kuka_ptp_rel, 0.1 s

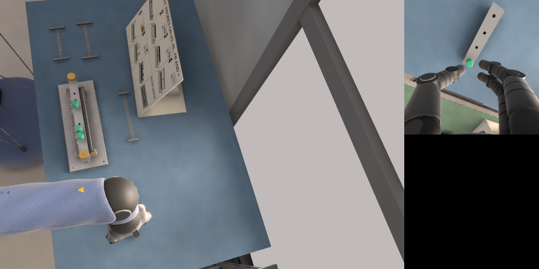R joints 121 54 -132 81 -76 19 69, 811 -611 970, 0 0 -100, 73 69 0, 28, tips 0 -26 177, 15 25 178, -15 24 178. Torso joints 650. Base. Camera 876 -683 2002, 13 36 -93, 99 6 16

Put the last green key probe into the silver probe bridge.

PTP_REL {A1 -0.28, A2 0.33, A3 0.01, A4 0.17, A5 0.26, A6 -0.30, A7 -0.04}
GRIP(28.4)
